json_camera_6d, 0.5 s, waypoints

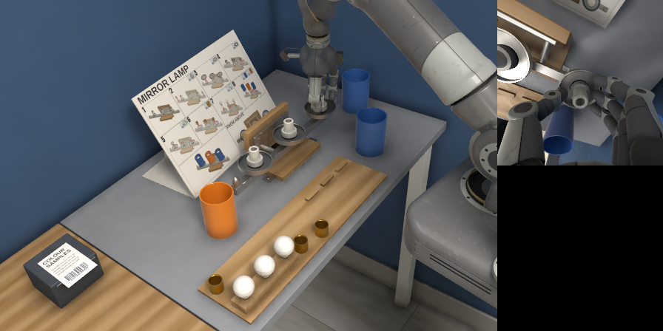R 197 -183 1543, 10 76 65, 27 -65 71, 44, tips 0 -34 176, 30 32 178, 0 33 178, -30 32 178. Base. Camera 948, -9 -78 -62
{"arm": {"position": [0.197, -0.183, 1.543], "rotation": [-0.958, -0.102, 0.268, 0.269, -0.646, 0.714], "gripper": 0.044, "thumb": [0.000, -0.034, 0.176], "index": [0.030, 0.032, 0.178], "middle": [0.000, 0.033, 0.178], "ring": [-0.030, 0.032, 0.178]}, "base": [0.000, 0.000, 0.000]}

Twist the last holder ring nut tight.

{"arm": {"position": [0.197, -0.183, 1.543], "rotation": [-0.702, 0.492, -0.514, -0.709, -0.419, 0.568], "gripper": 0.043, "thumb": [0.000, -0.034, 0.175], "index": [0.030, 0.032, 0.178], "middle": [0.000, 0.033, 0.178], "ring": [-0.030, 0.031, 0.178]}, "base": [0.000, 0.000, 0.000]}
